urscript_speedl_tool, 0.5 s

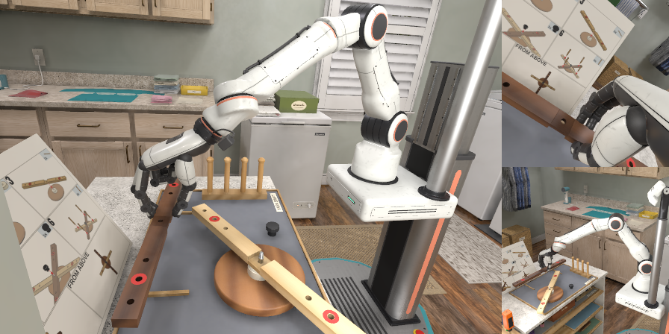R -176 360 588, -8 100 -1, -99 -8 -8, 30, tips 22 40 176, 34 91 177, 9 91 177, -14 58 84, -30 58 76. Camera 448, 2 39 92, 100 -6 0

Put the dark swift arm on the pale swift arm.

speedl(in_tool([0.077, -0.162, -0.054, 0.01, -0.02, 0.64]), a=5)
rq_move(227)
set_thumb([0.000, 0.002, -0.002])
set_index([0.000, 0.000, 0.000])
set_middle([0.000, 0.000, 0.000])
set_ring([-0.001, 0.005, -0.009])
set_little([-0.002, 0.003, -0.008])
